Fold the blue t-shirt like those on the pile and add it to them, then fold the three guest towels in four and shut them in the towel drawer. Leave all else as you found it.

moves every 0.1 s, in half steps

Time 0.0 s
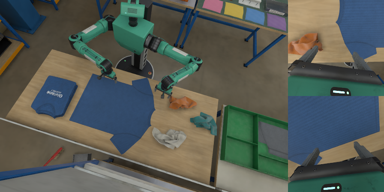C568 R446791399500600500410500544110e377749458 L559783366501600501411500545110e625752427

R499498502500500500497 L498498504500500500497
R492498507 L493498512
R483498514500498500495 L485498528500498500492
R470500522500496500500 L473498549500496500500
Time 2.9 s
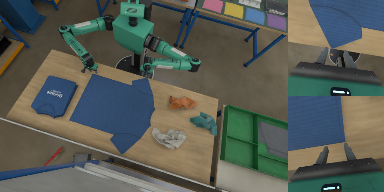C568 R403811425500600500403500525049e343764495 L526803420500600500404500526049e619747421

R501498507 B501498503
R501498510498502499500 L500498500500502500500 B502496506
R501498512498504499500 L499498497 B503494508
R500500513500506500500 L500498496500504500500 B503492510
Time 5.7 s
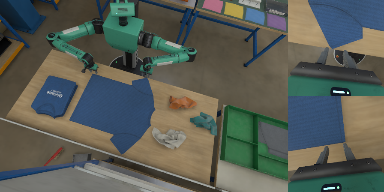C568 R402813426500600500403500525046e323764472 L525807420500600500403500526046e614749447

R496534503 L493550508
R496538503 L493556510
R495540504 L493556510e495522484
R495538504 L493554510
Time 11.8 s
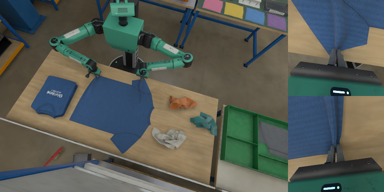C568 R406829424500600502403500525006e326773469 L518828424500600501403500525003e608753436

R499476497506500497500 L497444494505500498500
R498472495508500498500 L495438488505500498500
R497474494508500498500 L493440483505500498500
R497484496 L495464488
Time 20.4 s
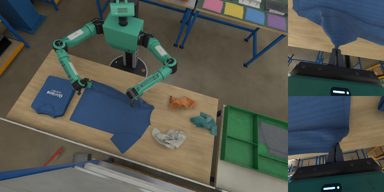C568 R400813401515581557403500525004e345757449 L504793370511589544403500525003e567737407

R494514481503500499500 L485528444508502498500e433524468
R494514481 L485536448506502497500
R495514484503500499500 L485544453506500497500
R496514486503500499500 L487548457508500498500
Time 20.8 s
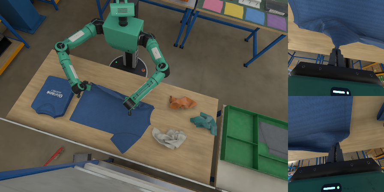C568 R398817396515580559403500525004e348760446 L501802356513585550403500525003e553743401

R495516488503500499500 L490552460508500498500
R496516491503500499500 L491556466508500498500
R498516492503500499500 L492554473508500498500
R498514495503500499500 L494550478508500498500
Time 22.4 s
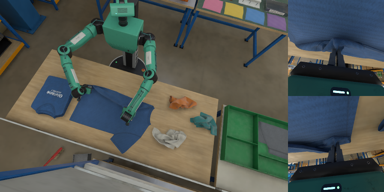C568 R397822392516577562403500525004e352764443 L498820346516579559403500525003e534758395

R502478513492500502500 L507446524492500502500
R503474515492500502500e488478509 L508436532492500502500e545452513
R504470518490500501500 L510430540491500504500e554446518
R505470521487500502500 L513428548489500503500e563448523
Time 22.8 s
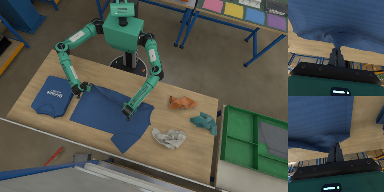C568 R398817395515581556403500525004e348759446 L499807352514583553403500526003e546747398

R506474523486500504500 L513432555486498504500e569452528
R506476523486500504500 L515438560486500504500e569456533
R506478526485500503500 L518444567486500504500e570462535
R506480526485500503500 L519450570486500504500e569466540
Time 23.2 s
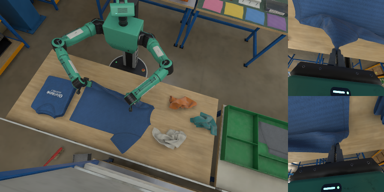C568 R399812400512588547403500525004e342754451 L503794364512589544403500525003e563736406

R506484531485500503500 L519460574486500504500
R508488532485500503500 L520468577486500504500
R508494532484500505500 L522484582484500505500
R508500532484500505500 L523498583484500505500
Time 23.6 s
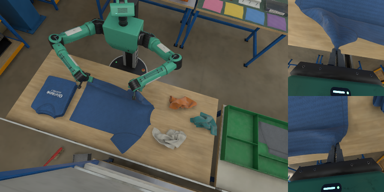C568 R401810405510592537403500525004e337750457 L506787378509594534403500525003e580732416

R509506534485500503500 L522512582485500503500e561504542
R507512533485500503500 L521522579485500503500e558510540
R506518531484500505500 L519530578485500506500e556520539
R507520529484500505500 L519536574485500506500e552524537
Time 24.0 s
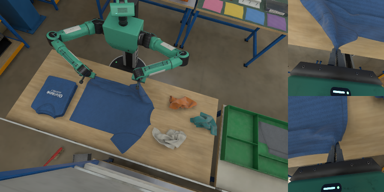C568 R403812413506597524403500525004e332750462 L512792398506598520403500525003e593735426

R507522529485500503500 L518542571485500503500
R507524529485500503500 L517548569485500503500
R505528528485500503500 L515558560486500504500
R506526523486500504500 L514566551486500504500
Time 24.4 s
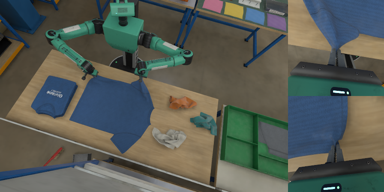C568 R404818419503599512403500525004e329751466 L515803413503600509403500525003e603742433

R503526520489500503500 L511568542489500503500
R503524515490500501500 L509564534489500503500e516524513
R502520513492500502500e499500502 L506552526492500502500
R501516510495500502500 L504538518495500502500
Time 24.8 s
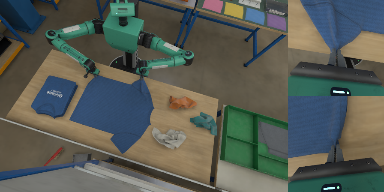C568 R405823422501600505403500525004e328752468 L517817420500600501403500525003e608748437

L502520508
hold
L499498502
hold
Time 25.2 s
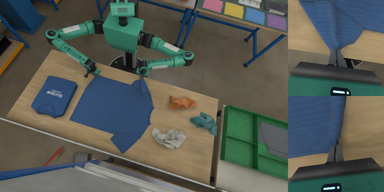C568 R405824422501600504403500525004e328752468 L518819421500600500403500525003e608749437

hold
hold
R499494502 L499486497
R498490499503500499500 L498474492503500499500
R497486496505500498500 L494462485506500497500
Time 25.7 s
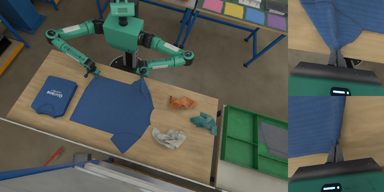C568 R405823422501600505403500525004e328752468 L518817420500600501403500525003e608748437

R498484492505500498500 L494452478508500498500
R497480489508500498500 L490448472510500499500
R495478488508500498500 L490448467511500497500
R494480485508500498500 L490450460511500497500
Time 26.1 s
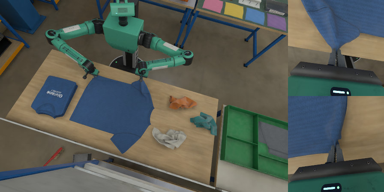C568 R405820420503599510403500525004e329751467 L516806414502600509403500525003e604743434

R495482484511500497500 L490454456511500497500
R494482481511500497500 L487460452511500497500e466468475
R494482481510500499500 L486464449511502497500
R494484478510500499500 L487468448508502498500
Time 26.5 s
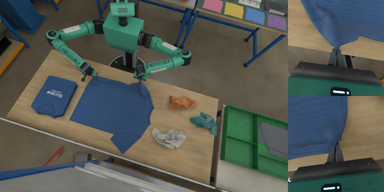C568 R403816415505598518403500525004e331750464 L513798403505598517403500525003e597737428

R493488476511500497500 L487476445508500498500
R493492476511500497500 L485482444511500497500
R493494476511500497500 L484488441511500497500
R493494476511500497500 L486490442511500497500
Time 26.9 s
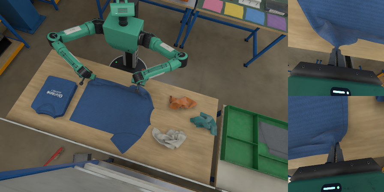C568 R402814410507596527403500525004e334751460 L510794390507596525403500525003e588735421

R493494476511500497500e519502478 L486492442511500497500e447492464
R493496476511500497500e521502477 L484496441511500497500e444492465
R492498477511500497500 L486500442511500497500e441502461
R494502478511500497500 L486508442511500497500e443508462
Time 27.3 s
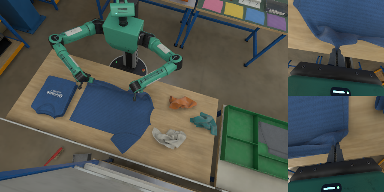C568 R400814404509593535403500525004e338752456 L507794376509593535403500525003e577734414

R495506479511500497500 L487516445511500497500
R494510481511500497500 L487524448511500497500
R493510483513500498500 L487530448509500496500
R495508484513500498500 L488532450509500496500
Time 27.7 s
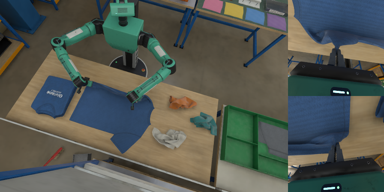C568 R399815400512590543403501525004e342755451 L505798365511590542403500525003e565738406

R495508484511500497500 L487534452511500497500
R495510484511500497500 L488536455511500497500e431532472
R496510486511500497500 L486540458508500498500e428532473
R495512488513500498500 L487544461508500498500
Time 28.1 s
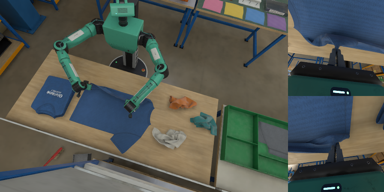C568 R398818395514585551403500525004e346758447 L502806354513586550403500525003e551745400

R495512488513500498500 L490546465509502496500
R497514489513500498500 L492546468509502496500
R498514492511500497500 L494544474508500498500
R499512493508500498500 L495536484505500498500
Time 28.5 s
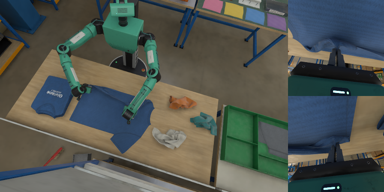C568 R397821392516579560403500525004e351763443 L500818346515581557403500525003e538755395

R500508496505500498500 L496526491504500497500
R500504500 L497512496
L499502502500500500500
hold
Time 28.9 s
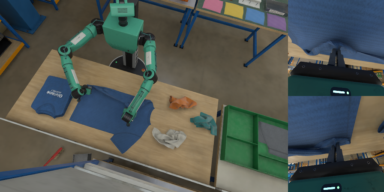C568 R397823391516577562403500525004e353764442 L499822344515580558403501525003e533760395

hold
hold
hold
R500498500 L499498497
L498498492
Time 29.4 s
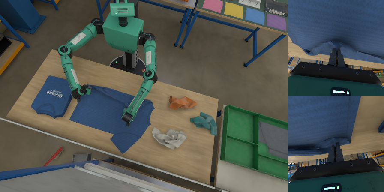C568 R397823391516577562403500525004e353764442 L499822343515580558403500525003e532760394

R498498499 L498500492e458510498
R498498499500500500537 L498500492500500500536e453504502
hold
hold
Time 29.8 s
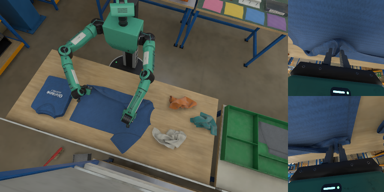C568 R397823391516577562403500525028e354764442 L498822341515580558403500525034e526760394

hold
L501498503
hold
R499496502
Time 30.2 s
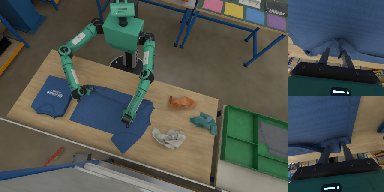C568 R397823391516577562403500525041e354764442 L498822341515580558403500525039e526760394

R497488496495500502500 L502486501495500502500
R496476491489500503500 L500474496489500503500
R496462486484500505500e497472505 L499460493485500503500
R492456482478500506500e497460505 L499454490479500505500
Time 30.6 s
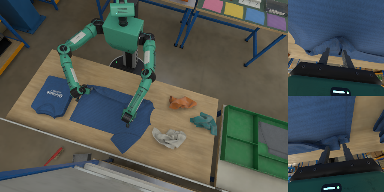C568 R396819389515580558403500525041e353760443 L498819340514583554403500525039e529755395

R491452479474500506500 L500450487477500506500
R492454477474500506497 L501454485476500507500
R490456476473500508500 L500456484476500507500
R489460478471500507500 L503458486474500506497e530460512
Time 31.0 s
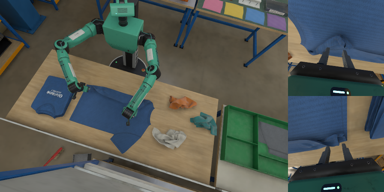C568 R394809383510592539403500525038e350752446 L498807335510592537403500525039e538745397

R490460481471500507500 L502462488474500506500e533462515
R489462483473500508500 L506464489476500507500e534470514
R491468484474500506500 L507470488476500507500e532474513
R492474485477500506500 L506478489478500506500e529478513
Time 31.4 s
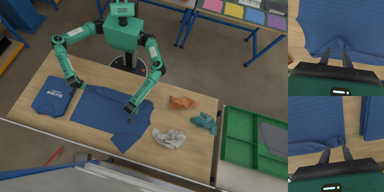C568 R392801378505598519403500525038e346745450 L499800332505598518403500525036e547736401

R492480489481500506500 L506484494481500506500
R497486494486500504500 L505488496486500504500
R498492499493500501500
hold
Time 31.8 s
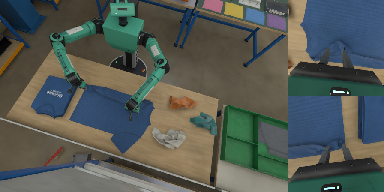C568 R391798377502600509403500525038e344743453 L500798331502600509403500526036e552733403

hold
hold
R505506516497500501496 L498508517497496501496
R509516530495500502492 L495520531495490502490
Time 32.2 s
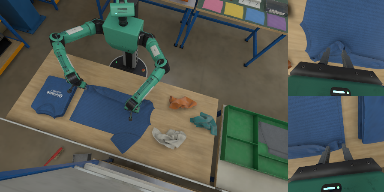C568 R391798377502600508403500525038e343743453 L500798331502600508403500525036e553733404

R513524543493500501500 L493530546493486501500e539512508
R516530554492500502496 L493538555493484501493e545518509
R519538562492500502500 L494548562492482502500
R521542566493500501500e471508528 L495552568492480502500
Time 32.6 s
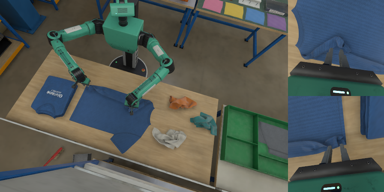C568 R395806388500600502403500525026e337745459 L498808343501600502401500513019e564734407

R522544569 L498552572496482500500
R522542569 L500548571498486499496
R517550552500500500500 L501554553500490500500
R510556533 L502560530502492501500
